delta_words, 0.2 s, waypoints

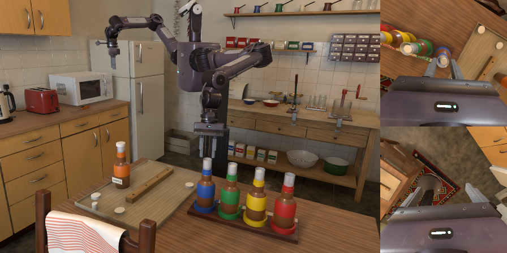R -495 151 1776, 0 100 0, -33 0 94, 110. L 76 397 939, -3 97 -26, -99 0 12, 34. Base. Camera 646, 1 29 96, 100 -3 0

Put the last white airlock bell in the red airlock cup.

R right 0 L left 9 up 16 B500500500
